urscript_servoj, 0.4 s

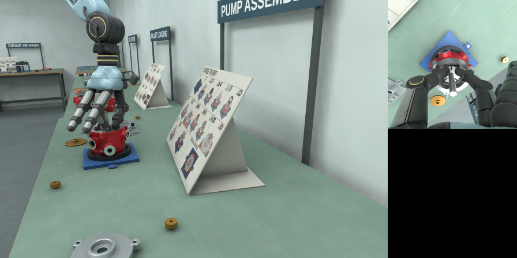R joints -16 33 -41 121 26 39 99, 563 -189 110, -6 -6 -100, -78 -61 9, 10, tips 0 -18 176, 30 123 158, 0 15 178, -30 121 160. Torso joints 528. Base. Camera 437 -1064 338, 40 87 -28, 90 -42 -2
servoj([-0.2706, 0.5685, -0.7207, 2.1038, 0.4594, 0.6795, 1.7309])
rq_move(238)
set_thumb([0.000, -0.018, 0.176])
set_index([0.030, 0.123, 0.158])
set_middle([0.000, 0.015, 0.178])
set_ring([-0.030, 0.121, 0.160])
set_torso([0.528])
set_base([0.000, 0.000, 0.0000])

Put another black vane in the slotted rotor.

servoj([-0.3408, 0.4921, -0.7945, 2.0795, 0.3806, 0.7727, 1.7922])
rq_move(236)
set_index([0.030, 0.124, 0.158])
set_middle([0.000, 0.016, 0.178])
set_ring([-0.030, 0.124, 0.157])
set_base([0.000, 0.000, -0.0001])
